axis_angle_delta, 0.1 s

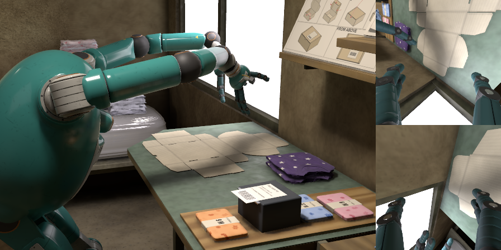R 715 164 187, 66 33 -67, -61 -29 -74, 126, tips 0 -75 146, 12 74 147, -12 74 147. L 664 305 173, 24 -55 -80, -32 74 -60, 126, tips 0 75 145, 12 -74 147, -12 -74 147. Base. Camera 162 -1519 571, 17 95 -27, 98 -18 0

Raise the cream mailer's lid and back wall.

right position: -0.1 -0.1 -1.4; rotation: -0.01 0.00 -1.00 0.3; gripper: 12.2; thumb: 0.0 0.6 0.0; index: 0.0 -0.5 0.0; middle: 0.0 -0.6 0.0
left position: 0.0 0.1 -0.7; rotation: 0.05 -0.86 -0.50 0.2; gripper: 12.2; thumb: 0.0 -0.6 0.0; index: 0.0 0.6 0.0; middle: 0.0 0.6 0.0
base: 0.0 0.0 0.0
